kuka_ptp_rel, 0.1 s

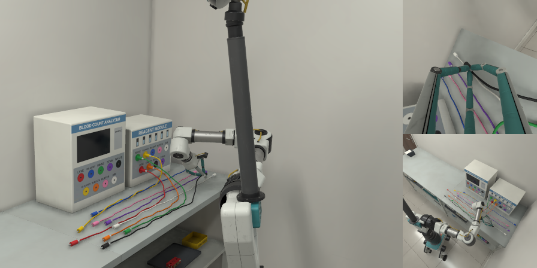R joints 49 109 -38 107 -124 109 108, 296 -750 968, -28 -74 -61, 22 57 -79, 4, tips 0 -7 198, 8 4 199, -8 4 199. Torso joints 221. Base. Camera -2 1280 1660, 15 -96 -23, -98 -17 6

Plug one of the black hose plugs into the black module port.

PTP_REL {A1 -1.05, A2 2.05, A3 -0.33, A4 1.08, A5 1.03, A6 -4.19, A7 -0.82}
GRIP(0.0)
